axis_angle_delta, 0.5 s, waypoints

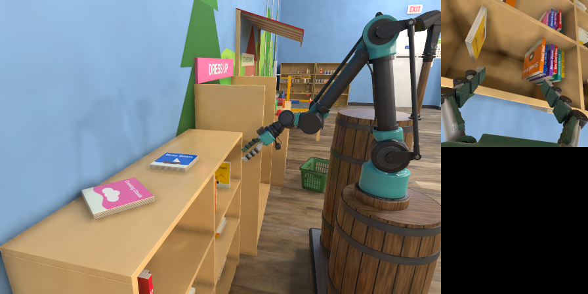R 174 -620 864, 13 -73 -67, 98 21 -3, 108. Camera 1343 -415 1276, -92 -25 -30, -26 97 0

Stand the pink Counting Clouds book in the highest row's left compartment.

position: 15.3 0.4 7.4; rotation: 0.04 0.01 1.00 16.5
